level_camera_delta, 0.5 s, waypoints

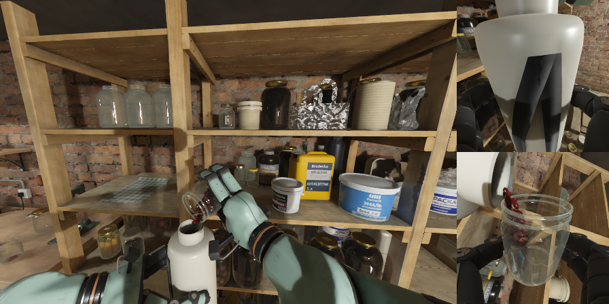R -40 175 376, -54 -8 84, -18 -96 -21, 78, tips 0 -50 176, 15 49 178, -15 52 177. L -87 363 317, 88 24 42, 43 0 -90, 100, tips 0 63 177, 15 -60 178, -15 -59 178. Camera 392, 0 18 98, 100 0 0

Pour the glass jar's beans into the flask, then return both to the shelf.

R492491490517500486485t500524496i500483498m500482498 L500499499500500500485t500476499i500519499m500520499
